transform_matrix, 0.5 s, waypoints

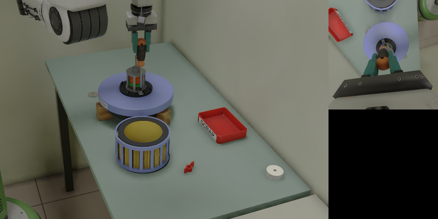R 351 447 286, 0 1 -100, -89 -45 0, 30. Base. Camera 760 -981 998, -18 82 -54, 97 24 3
matrix: 0.448 -0.894 -0.004 0.351 -0.894 -0.448 0.010 0.447 -0.011 -0.001 -1.000 0.286; gripper: 0.030
base: 0.000 0.000 0.000

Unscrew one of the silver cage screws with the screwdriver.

matrix: -0.630 -0.777 0.008 0.349 -0.777 0.630 0.008 0.447 -0.011 -0.002 -1.000 0.287; gripper: 0.021
